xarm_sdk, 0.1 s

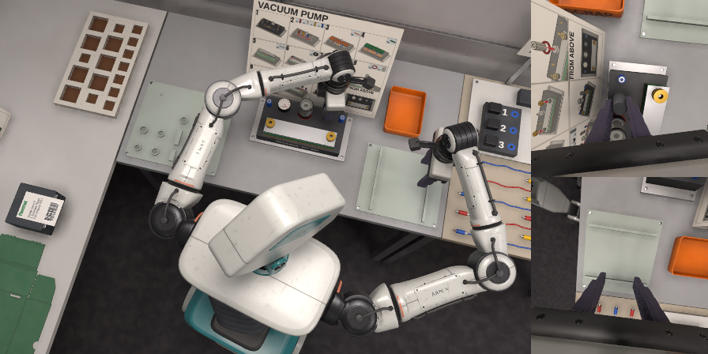R 490 -277 982, 0 0 -100, 98 22 0, 56. L 560 41 938, 0 0 -100, -89 -45 0, 26. Base. Camera -69 -76 2267, 26 14 -96, 45 -89 -1
right.set_servo_cartesian([489.5, -276.8, 982.3, -179.8, -0.1, 102.8])
right.set_gripper_position(374)
left.set_servo_cartesian([560.4, 41.0, 937.9, 179.9, 0.1, -63.0])
left.set_gripper_position(174)
base.move(0.0, 0.0, 0.0)

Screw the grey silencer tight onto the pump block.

right.set_servo_cartesian([489.5, -277.0, 982.4, -179.8, -0.2, 102.8])
left.set_servo_cartesian([560.9, 41.3, 937.9, 179.9, 0.1, -68.8])
left.set_gripper_position(2)
